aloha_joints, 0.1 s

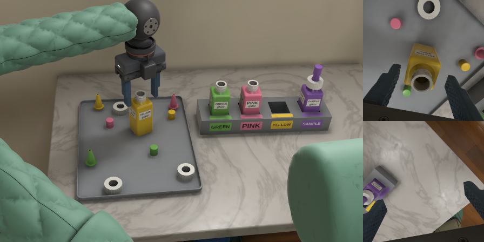R joints 118 46 -96 98 -69 101 -107, 760 -235 281, 0 0 -100, -34 -94 0, 110. L joints 128 63 -122 115 105 -85 85, 678 375 112, 0 0 -100, 63 -78 0, 64. Torso joints 505. Camera -261 214 829, 77 5 -64, 10 -99 4
[2.233, 1.101, -2.136, 2.005, 1.838, -1.482, 1.487, 0.58, 2.059, 0.801, -1.684, 1.712, -1.209, 1.756, -1.866, 1.00, 0.505]

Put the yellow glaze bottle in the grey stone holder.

[2.227, 1.102, -2.162, 2.015, 1.821, -1.453, 1.491, 0.58, 2.060, 0.801, -1.683, 1.712, -1.208, 1.757, -1.866, 1.00, 0.504]
